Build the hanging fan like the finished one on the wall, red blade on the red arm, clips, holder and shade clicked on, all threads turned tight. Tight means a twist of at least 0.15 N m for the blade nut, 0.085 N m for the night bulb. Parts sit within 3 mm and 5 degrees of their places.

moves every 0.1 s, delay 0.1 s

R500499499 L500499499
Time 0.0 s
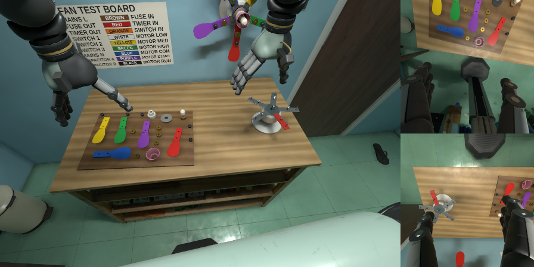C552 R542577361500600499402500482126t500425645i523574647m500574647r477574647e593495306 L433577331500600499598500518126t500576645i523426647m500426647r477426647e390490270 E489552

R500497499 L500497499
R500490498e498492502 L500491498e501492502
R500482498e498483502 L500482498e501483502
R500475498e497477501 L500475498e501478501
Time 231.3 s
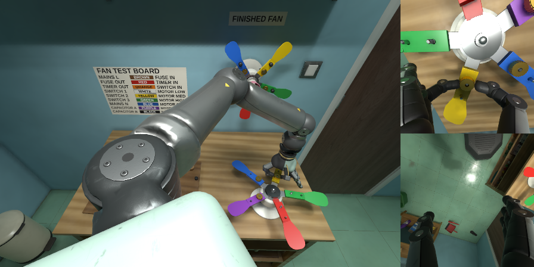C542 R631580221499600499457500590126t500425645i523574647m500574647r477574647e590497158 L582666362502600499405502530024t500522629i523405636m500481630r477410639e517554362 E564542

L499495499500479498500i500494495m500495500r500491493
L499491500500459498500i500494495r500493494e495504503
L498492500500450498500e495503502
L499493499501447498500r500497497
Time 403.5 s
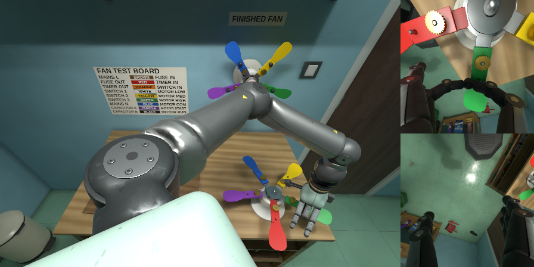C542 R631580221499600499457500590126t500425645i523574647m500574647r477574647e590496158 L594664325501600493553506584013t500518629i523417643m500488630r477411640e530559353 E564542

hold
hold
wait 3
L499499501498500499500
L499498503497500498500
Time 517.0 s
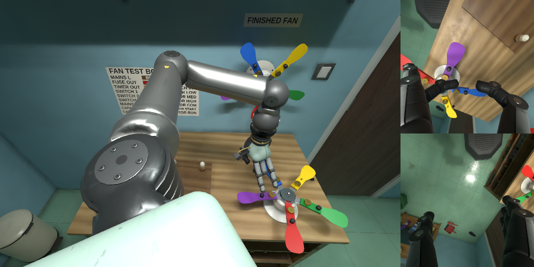C542 R632578221500600499457500590126t500425645i523574647m500574647r477574647e591496158 L546633353501600500458500591029t500524629i523405635m500478631r477398629e479547373 E564542

B528484511
B517490507
hold
hold
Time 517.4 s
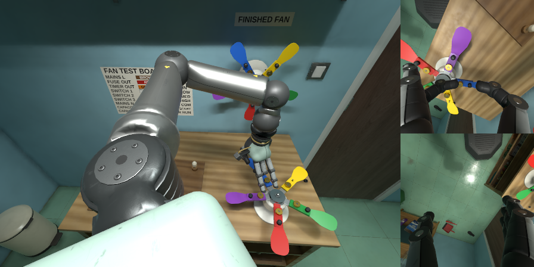C542 R630581221498600499457500590126t500425645i523574647m500574647r477574647e586496159 L543634352499600500458499591029t500524629i523405635m500478631r477398629e473547373 E564542

hold
hold
hold
hold
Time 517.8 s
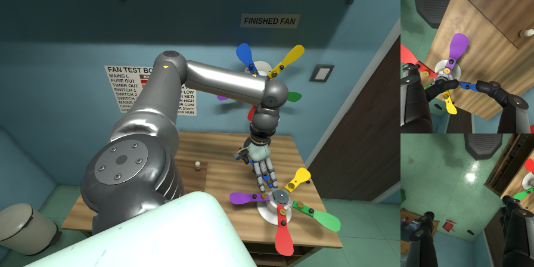C542 R631578221500600499457500590126t500425645i523574647m500574647r477574647e593496158 L546633353501600500458500591029t500524629i523405635m500478631r477398629e480547373 E564542

hold
hold
hold
hold
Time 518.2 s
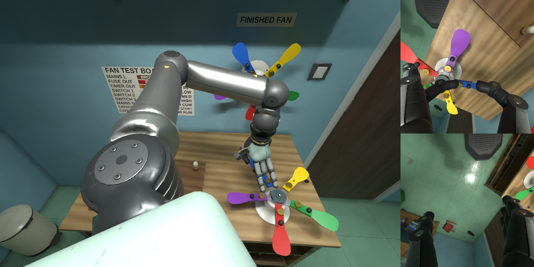C542 R631579221499600499457500590126t500425645i523574647m500574647r477574647e589496159 L545634352500600500458500591029t500524629i523405635m500478631r477398629e476547373 E564542

Lt500502502m500498502
R502501500 Lt500512511i500497498m500487511
Lt500531518m500469517
L501500499t500544515i500496497m500460515
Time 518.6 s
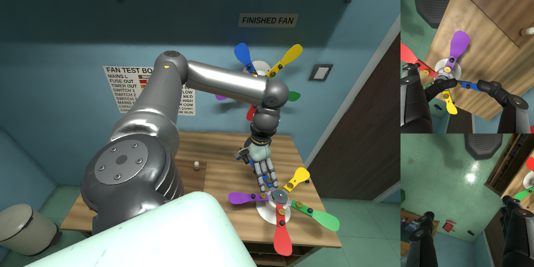C542 R631579221499600499457500590126t500425645i523574647m500574647r477574647e591496159 L545634353500600500458500591041t500529635i523404635m500471637r477398629e478547373 E564542

Lt500538508i500495496m500465507
Lt500527500i500495496m500475500
Lt500514497
hold
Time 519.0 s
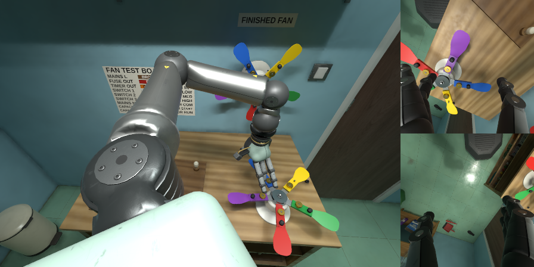C542 R631579221499600499457500590126t500425645i523574647m500574647r477574647e590496159 L545634353500600500458500591125t500572646i523399631m500429648r477398629e478547373 E564542

hold
Lt500498500m500503500
L499499499500499500500t500494500m500507500
Lt500491500m500510500
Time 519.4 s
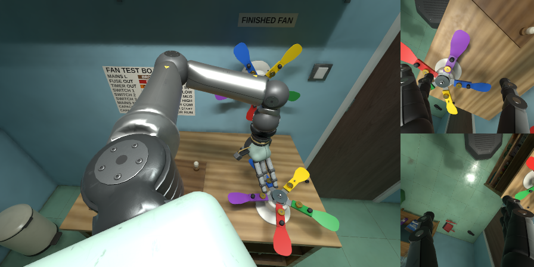C542 R631579221499600499457500590126t500425645i523574647m500574647r477574647e590496159 L545634353500600500458500591126t500573645i523399631m500428647r477398629e478547373 E564542

L501500498t500489499m500510499e504494500
L511504493500499500500t500490499m500510499e517490499
L522509488500497500500t500492499m500510499e531489497
L531514485499490499500t500494500m500509500e538488495
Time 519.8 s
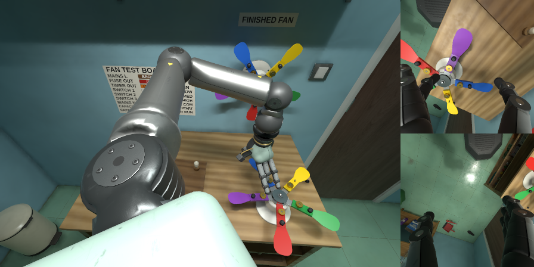C542 R631579221499600499457500590126t500425645i523574647m500574647r477574647e591496159 L549635351500600500456500590103t500562645i523399631m500441647r477398629e481544372 E564542

L535516484498482498500t500495500m500505500e539494493
L535516483498478498500t500494500m500504500
L534517482498478498500t500493502i500500499m500519500r500502502
L535517482498478497500t500503500i500499498m500501500r500499500
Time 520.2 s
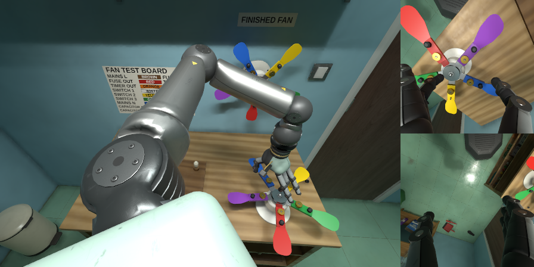C542 R631579221499600499457500590126t500425645i523574647m500574647r477574647e590496159 L563643344502600497433503575091t500556645i523399631m500448647r477398629e496542370 E564542

L535517482498478497500t500501500m500498500
L536517482499477497500t500499499m500495500
L535516482499479497500m500496500
L532516483499487498500
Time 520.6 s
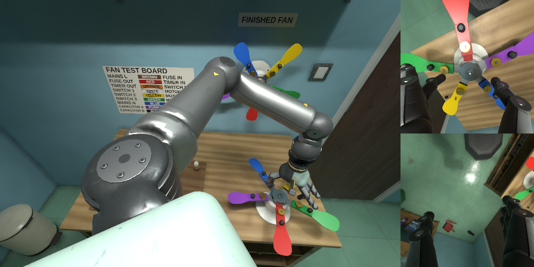C542 R631579221499600499457500590126t500425645i523574647m500574647r477574647e590496159 L580651336506600497413507548088t500555645i523402633m500450647r477398630e511548365 E564542

L526516486i500496496
L517515491
L506513497
L500509500
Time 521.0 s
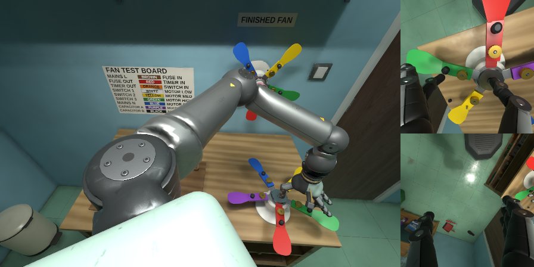C542 R631579221499600499457500590126t500425645i523574647m500574647r477574647e589496159 L589658331507600496409508541087t500553645i523402633m500449647r477398630e521553359 E564542

Li500496496
R498499500
hold
hold
Li500496496
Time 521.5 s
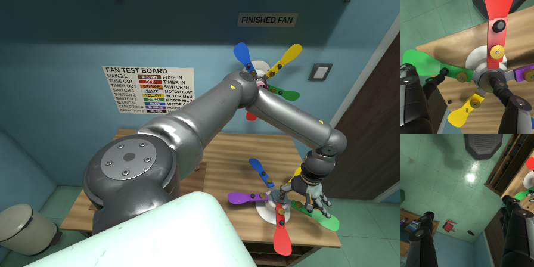C542 R631579221499600499457500590126t500425645i523574647m500574647r477574647e590496158 L590659331508600496409508541087t500553645i523402633m500449647r477398630e522555359 E564542

hold
hold
L497499499
L496499498501500499500
L496499498i500496496
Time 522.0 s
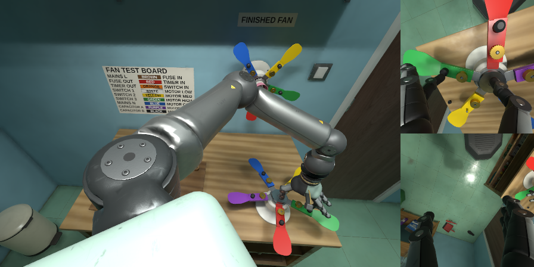C542 R631579221499600499457500590126t500425645i523574647m500574647r477574647e590496159 L589659331508600496409508541087t500553645i523403634m500449647r477398630e522555359 E564542

L498499499
hold
hold
Li500496497
hold
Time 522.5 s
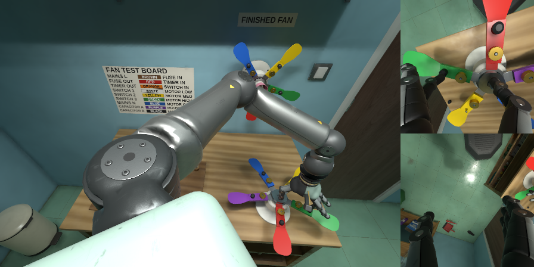C542 R631579221499600499457500590126t500425645i523574647m500574647r477574647e590496159 L589659331508600497409509541087t500553645i523403634m500449647r477398630e522555359 E564542

hold
L498502500i500496496
L498504500i500496497
L498506501
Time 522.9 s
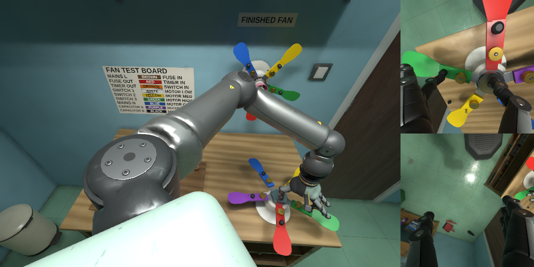C542 R631579221499600499457500590126t500425645i523574647m500574647r477574647e590496159 L589660331508600497409509541087t500553645i523400632m500449647r477398630e522555359 E564542

L497508501
L497510501
L497512501
L496514502m500502501
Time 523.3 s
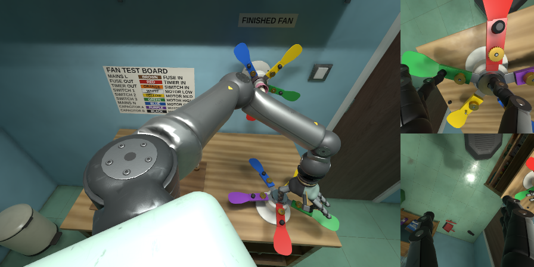C542 R631579221499600500457500590126t500425645i523574647m500574647r477574647e591496159 L589661331511599496410511542089t500553645i523397629m500446645r477398630e521556360 E564542

L496515502m500503502
L496518502m500504502
L496519502m500505502
L495520502m500506503
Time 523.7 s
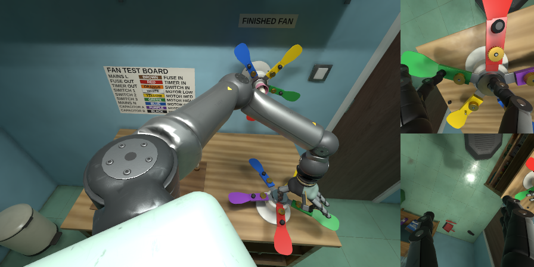C542 R632579221499600500457500590126t500425645i523574647m500574647r477574647e591496160 L590662332511599496410512541091t500553644i523397629m500445645r477398630e521557361 E564542

L495521502m500507503
hold
Lm500508504
Lm500509504
Lt500499501
Lm500510504
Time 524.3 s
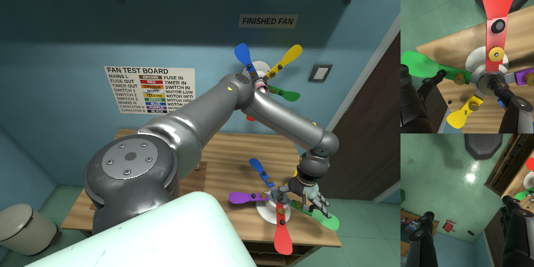C542 R632579221499600500457500590126t500425645i523574647m500574647r477574647e592496161 L590661332511599496410512541091t500554644i523397629m500446645r477398630e522557361 E564542

Lm500510504
L494521503
Lt500498502m500511504
L494522503
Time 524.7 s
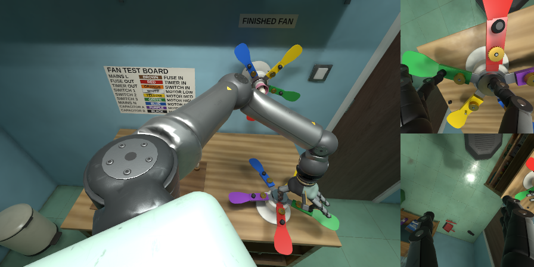C542 R632579221499600500457500590126t500425645i523574647m500574647r477574647e592496161 L590661332512599496410513541090t500554645i523397629m500446646r477398630e521557362 E564542

L494522503m500512504
L493522503m500513503
L494522503
Lm500514503
L495522502m500514502
L495522502t500499500m500514502
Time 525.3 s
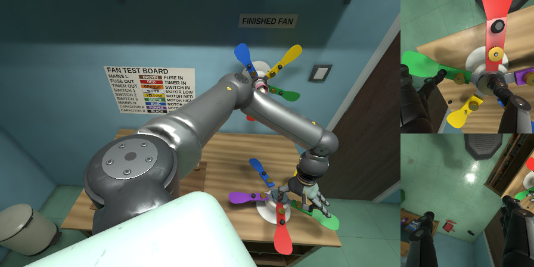C542 R632579221499600500457500590126t500425645i523574647m500574647r477574647e592496161 L590661332512599496410512541089t500553645i523397629m500446647r477398630e521557362 E564542

Lm500514502
L495522502t500498500m500514502
hold
L493522503
L493522503t500496501
Lt500496501
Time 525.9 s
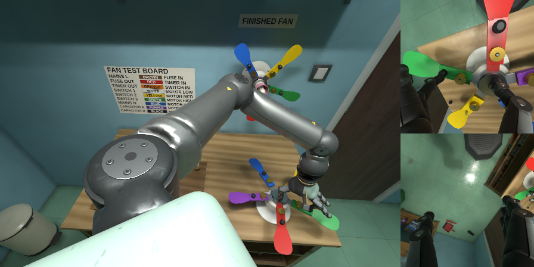C542 R632579221499600500457500590126t500425645i523574647m500574647r477574647e592496161 L590661332512599496410513541089t500555645i523397629m500448646r477398630e521557362 E564542

Lt500496501m500514502
Lt500495501
L493520503
L493508503
L493496502501502504500t500495501
L490493497502513504500t500498500m500516502
L485494491502526503500t500501500
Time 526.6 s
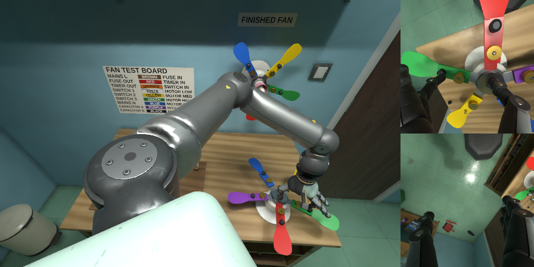C542 R631579221499600499457500590126t500425645i523574647m500574647r477574647e590496159 L587660332509599496411510545078t500551646i523397629m500455648r477398630e519556361 E564542

L482496489501532501500t500503499m500495499e501489500
L482497491501534500500m500489498
L483499494500534500500m500488498
L483501497500533501500
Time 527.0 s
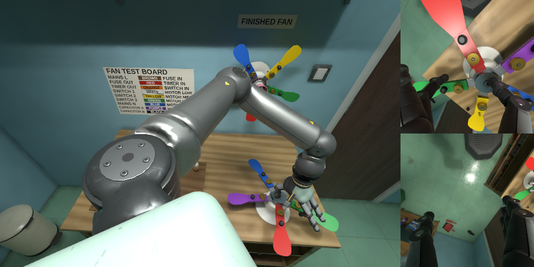C542 R631580221499600499457500590126t500425645i523574647m500574647r477574647e590496159 L581660328506600494442509581082t500553645i523397629m500454648r477398630e518553362 E564542

L484500499500532501500
L483500501501533501500
L482501502501533501500
L484503503500530500500e498493501
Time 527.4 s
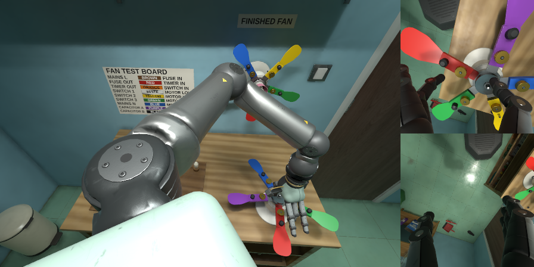C542 R631580221499600499457500590126t500425645i523574647m500574647r477574647e590496158 L573660327501600492488508599087t500553645i523397629m500449647r477398630e515551363 E564542

L490502502500520500500e500496500
Le502500499
L499500500
hold
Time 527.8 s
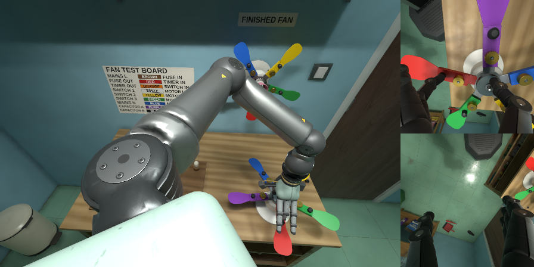C542 R631578221499600499457500590126t500425645i523574647m500574647r477574647e590496159 L570659329499600492511508599087t500553645i523397629m500448646r477398630e515548363 E564542

hold
hold
hold
hold
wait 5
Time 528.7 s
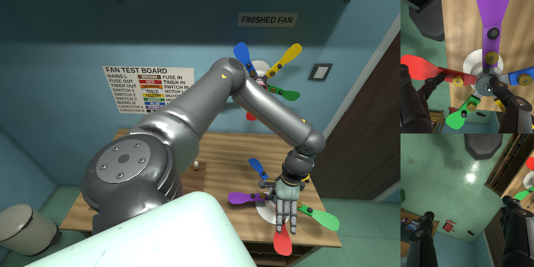C542 R631579221499600499457500590126t500425645i523574647m500574647r477574647e590496159 L570660329499600492511508599087t500553645i523397629m500448646r477398630e514548363 E564542

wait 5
L503499497
L506498494
L504498495
hold
L499499500
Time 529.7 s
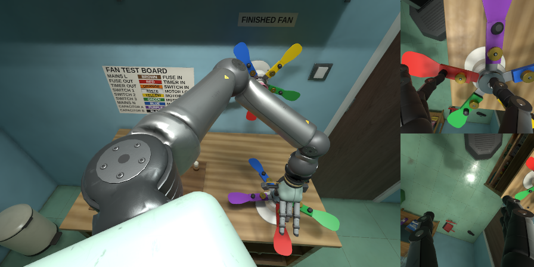C542 R631579221499600499457500590126t500425645i523574647m500574647r477574647e590496159 L572659327499600492511508599087t500553645i523397629m500449646r477398630e516548362 E564542

L499499500
hold
hold
hold
L499502500
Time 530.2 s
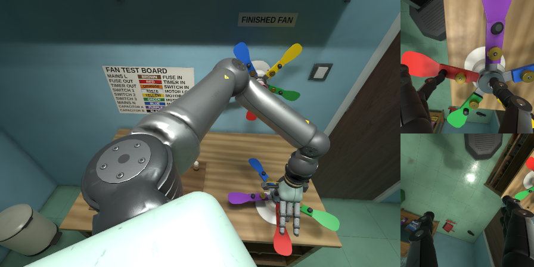C542 R631579221499600499457500590126t500425645i523574647m500574647r477574647e590496159 L572659327499600492511508599087t500553645i523397629m500449646r477398630e516548362 E564542

L499505501
L500506501
L500508501500500500500
L500510501m500502501
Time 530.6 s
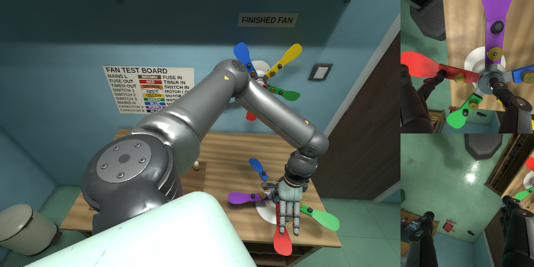C542 R631579221499600499457500590126t500425645i523574647m500574647r477574647e590496159 L573660328499600491511509599089t500553645i523397629m500447645r477398630e517549363 E564542

L499512502
L499514502m500504502
L499514501m500507503
L499515500m500508504
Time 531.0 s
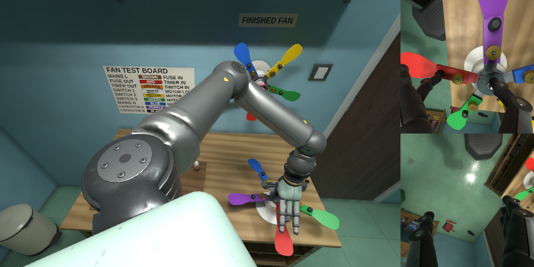C542 R631579221499600499457500590126t500425645i523574647m500574647r477574647e591496159 L573661329499599488511512599092t500553644i523397629m500443644r477398630e517550363 E564542

L499516501t500501501m500510504
L499517501m500511505
L499518500m500512505
Lm500514505
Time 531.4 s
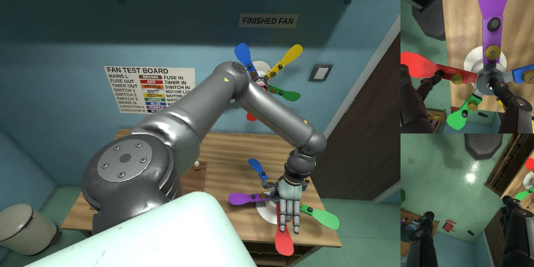C542 R632579221499600500457500590126t500425645i523574647m500574647r477574647e592496160 L574661329499599488511512599092t500552645i523397629m500442645r477398630e518550363 E564542

Lt500502501m500515505
Lm500516504
L498519500m500517504
L498517500m500518504
L498505500m500519504
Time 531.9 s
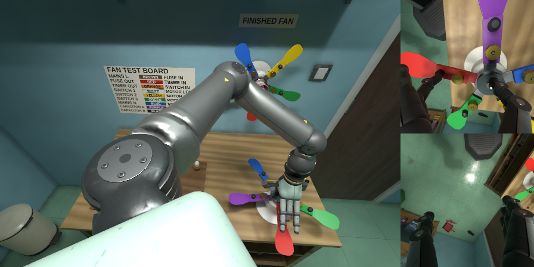C542 R632579221499600500457500590126t500425645i523574647m500574647r477574647e592496160 L574661329499599488512512599092t500553645i523397629m500443646r477398630e518550364 E564542

L497494501505502500500t500502500m500519503
L493491505505513499500t500501500m500518502
L487493508503526499500t500499500m500510500
L484495509502532499500m500493498e497488501
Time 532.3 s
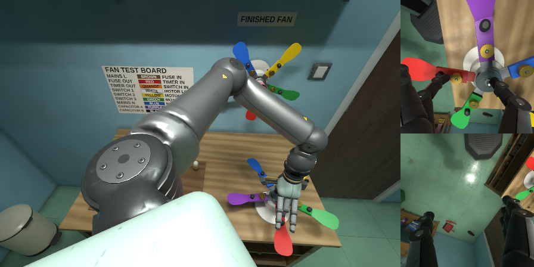C542 R631579221499600499457500590126t500425645i523574647m500574647r477574647e589495159 L571658330498600490525510596076t500554645i523397629m500460649r477398630e514548363 E564542

L486497510502533499500m500488498e501487499
L489498513501533500500e501492499
L492499514500533500500m500493499e496503502
L493500515500533500500m500497499
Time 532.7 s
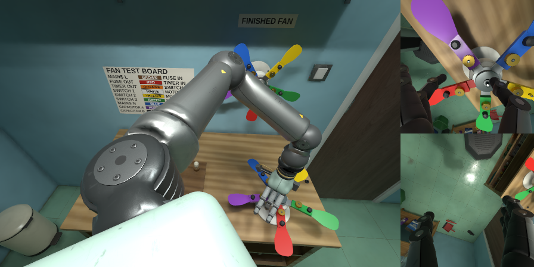C542 R631579221499600499457500590126t500425645i523574647m500574647r477574647e590496159 L566658336495600493568509573085t500554645i523397629m500451647r477398630e514544364 E564542

L495499516501533500500
L497501515501533500500e501503500
L498503514501531500500e501506500
L498502509501519500500
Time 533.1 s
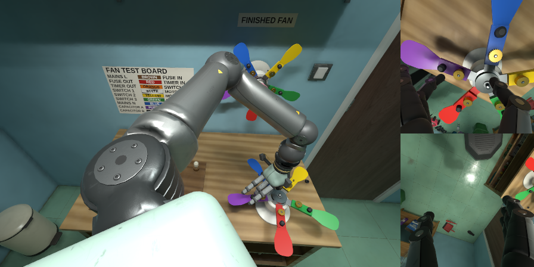C542 R631579221499600499457500590126t500425645i523574647m500574647r477574647e590496158 L564659342492600497595508531086t500553645i523397629m500449647r477398630e511545365 E564542

L500500503500507500500
hold
hold
hold
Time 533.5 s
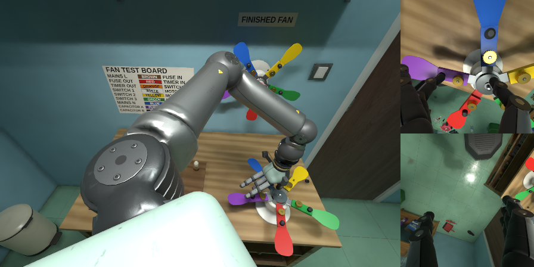C542 R631579221499600499457500590126t500425645i523574647m500574647r477574647e590495159 L564659344492600498598508520087t500553645i523397629m500449647r477398630e511544365 E564542

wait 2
L497500494501498500500
L496501490501497501500
L497501492
L498500497500499500500
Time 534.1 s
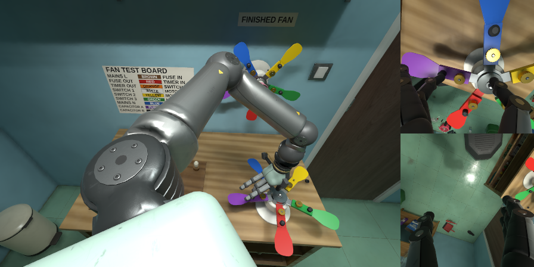C542 R631579221499600499457500590126t500425645i523574647m500574647r477574647e590495159 L564659342491600498597509522087t500553645i523397629m500449647r477398630e512545364 E564542

hold
hold
hold
L500501499
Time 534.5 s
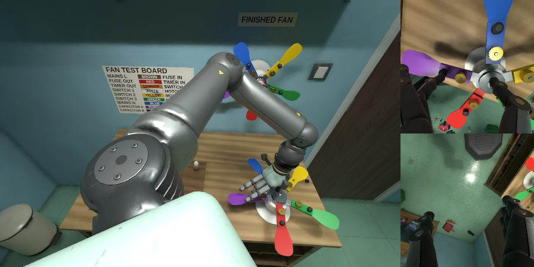C542 R631579221499600499457500590126t500425645i523574647m500574647r477574647e590496159 L563659341491600498597509523087t500553645i523397629m500449647r477398630e512545364 E564542

L501503499
L501505499
L500507500
L500509500
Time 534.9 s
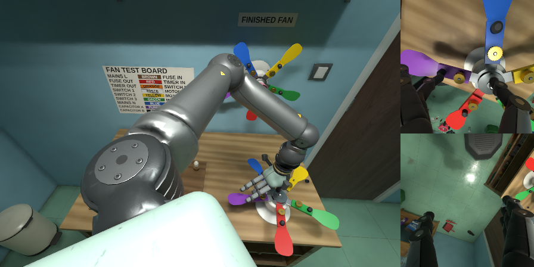C542 R631579221499600499457500590126t500425645i523574647m500574647r477574647e590496159 L564660342491600498597509523089t500553645i523397629m500446646r477398630e513546364 E564542

L500511500
L499512499m500506502
L499513499m500508503
L498514500m500510504
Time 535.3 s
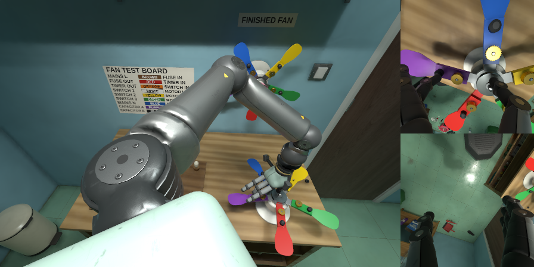C542 R631579221499600500457500590126t500425645i523574647m500574647r477574647e590496159 L565661342489599498597511523093t500552645i523397629m500442644r477398630e516547363 E564542

L497515500t500501500m500512504
L497516500t500502500m500514504
L497517500m500515504
Lt500503500m500517504
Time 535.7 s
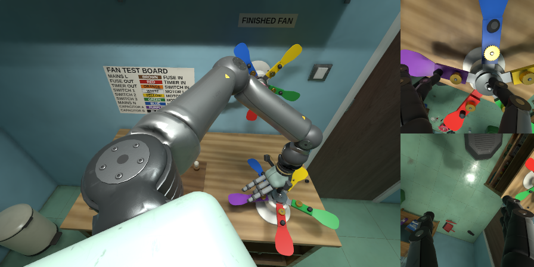C542 R632579221499600500457500590126t500425645i523574647m500574647r477574647e591496160 L567661343489599498597511523093t500551645i523397629m500440645r477398630e517547364 E564542

Lt500504500m500519504
Lm500521504
Lt500504500m500522504
Lt500504500m500523504
L496514501t500504500m500524504
L496503501t500504500m500526504
L497493503501504496500m500526503
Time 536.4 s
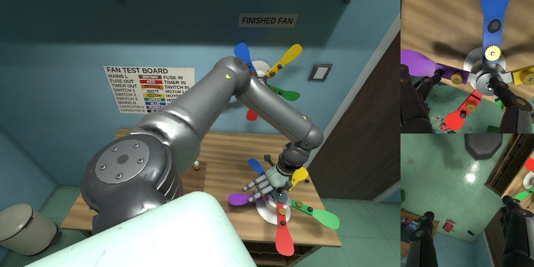C542 R632579221499600500457500590126t500425645i523574647m500574647r477574647e591496160 L566661342488599498596512523093t500553645i523397629m500443646r477398630e517547363 E564542

L501492509501517495500t500501500m500524501
L502494513500528497500t500498500m500503499e496496502
L503495514500532498500m500487498e500499500
L506497514501534499500m500483498e504498498
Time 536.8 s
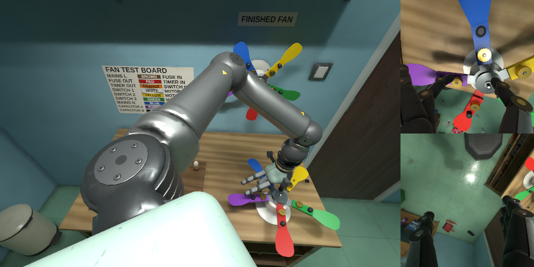C542 R631579221499600499457500590126t500425645i523574647m500574647r477574647e590495158 L566659345490600500600510501071t500556645i523397629m500467648r477398630e514545363 E564542

L509499513501533499500m500487498e506499497
L511499512500533500500e505504498
L512498510500533500500m500496500
L512499509501533500500
